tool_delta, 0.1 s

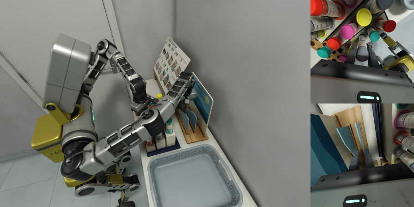R 127 605 562, 4 100 1, -98 4 -18, 16. L -110 589 506, 0 100 0, -60 0 -80, 31. Base. Camera 791, -5 70 71, 100 8 0

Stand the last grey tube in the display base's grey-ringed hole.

R500500509 L500500512500500500470
